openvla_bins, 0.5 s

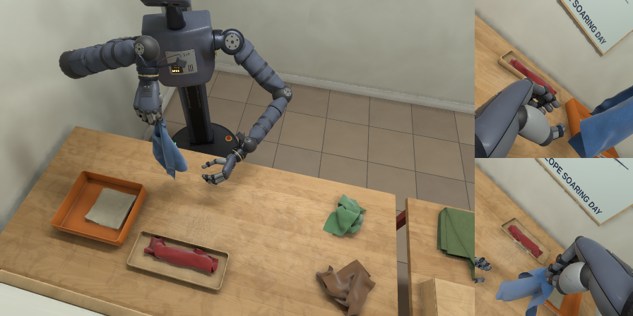R -253 -122 973, 1 53 85, -9 84 -53, 0, tips 12 39 124, 21 44 124, 4 50 126, -12 47 122, -27 49 109. L -132 56 1229, -98 17 5, -12 -84 53, 29, tips 15 -25 124, 21 -68 125, 4 -68 125, -13 -69 122, -27 -70 109. Base. Camera 1219, -1 -53 -85

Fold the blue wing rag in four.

128 128 128 128 137 143 1 128 128 128 128 128 128 128 128 128 128 128 128 128 128 128 123 131 130 128 128 128 77 128 128 128 128 128 128 128 128 128 128 128 128 128 128 128 128 128 128
